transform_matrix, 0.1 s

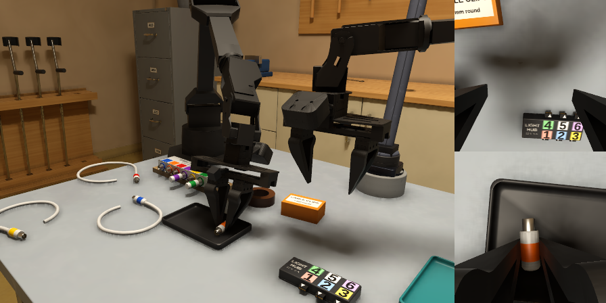R 362 -140 18, 25 3 -97, 14 -99 1, 14. L 290 6 109, 2 1 -100, 1 100 1, 66. Camera 787 218 315, -74 -61 -29, -64 77 0
right matrix: 0.957 0.144 0.252 0.362 0.141 -0.990 0.027 -0.140 0.253 0.009 -0.967 0.018; gripper: 0.014
left matrix: -1.000 0.013 0.022 0.290 0.014 1.000 0.007 0.006 -0.022 0.008 -1.000 0.109; gripper: 0.066

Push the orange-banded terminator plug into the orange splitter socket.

right matrix: 0.957 0.145 0.251 0.362 0.143 -0.989 0.026 -0.140 0.253 0.011 -0.968 0.018; gripper: 0.004
left matrix: -1.000 0.015 0.023 0.289 0.015 1.000 0.009 0.006 -0.023 0.009 -1.000 0.109
